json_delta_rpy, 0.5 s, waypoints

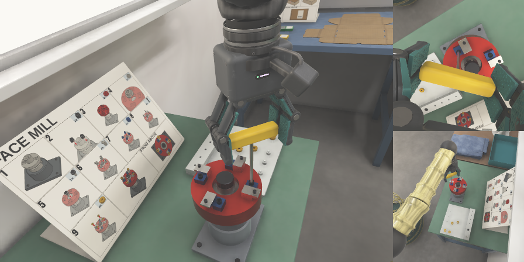R 694 136 267, 0 0 -100, 83 56 0, 83. Base. Camera 658 434 522, 30 -73 -61, -95 -28 -14

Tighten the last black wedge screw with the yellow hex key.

{"arm": {"position": {"x": 1.7, "y": 0.5, "z": 0.6}, "rotation": {"roll": 0.4, "pitch": -0.4, "yaw": -60.9}, "grip": 0.65}, "base": {"forward": 0.0, "left": 0.1, "turn_left": 0.0}}
